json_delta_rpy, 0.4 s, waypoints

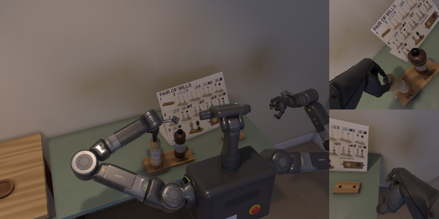R 370 -472 175, 12 38 -92, 95 -30 0, 29, tips 16 17 107, 16 77 107, 6 43 74, -10 40 66, -21 40 59. L 420 158 194, 0 0 -100, -97 23 0, 10, tips 15 -29 124, 15 -62 125, 7 -45 63, -11 -43 56, -22 -42 51. Base. Camera -531 452 1164, 73 -27 -63, -36 -93 -2

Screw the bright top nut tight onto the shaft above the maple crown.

{"right": {"position": {"x": 0.5, "y": -0.2, "z": -0.3}, "thumb": {"thumb_x": -0.1, "thumb_y": -0.4, "thumb_z": -0.2}, "index": {"index_x": 0.0, "index_y": 0.1, "index_z": -0.1}, "middle": {"middle_x": 0.0, "middle_y": 0.2, "middle_z": -0.7}, "ring": {"ring_x": 0.0, "ring_y": 0.0, "ring_z": -0.4}, "little": {"little_x": 0.2, "little_y": 0.0, "little_z": -0.3}}, "left": {"position": {"x": 0.3, "y": -0.6, "z": 0.2}, "rotation": {"roll": -0.3, "pitch": 0.4, "yaw": -33.9}, "grip": 0.00, "thumb": {"thumb_x": 1.5, "thumb_y": -14.1, "thumb_z": -3.9}, "index": {"index_x": 2.1, "index_y": 15.2, "index_z": -5.3}, "middle": {"middle_x": -0.1, "middle_y": 0.5, "middle_z": 0.7}, "ring": {"ring_x": -0.2, "ring_y": -0.3, "ring_z": -0.3}, "little": {"little_x": 0.4, "little_y": 0.0, "little_z": 0.0}}, "base": {"forward": -0.7, "left": -0.3, "turn_left": 0.0}}
